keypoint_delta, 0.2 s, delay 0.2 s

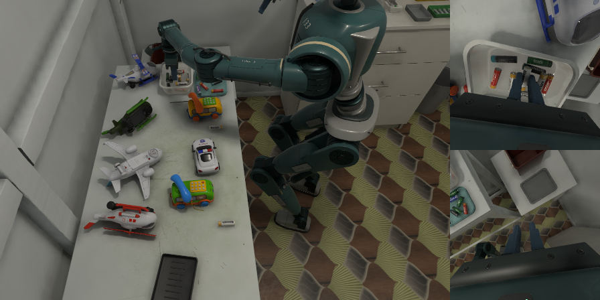R 162 687 1316, -42 90 9, 23 1 97, 18. L -206 830 1044, -1 100 0, -6 0 100, 13. Base. Camera 1614, 0 79 62, 100 0 0

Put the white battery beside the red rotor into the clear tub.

R500500500499500496501500504 L501502500500501496500501505
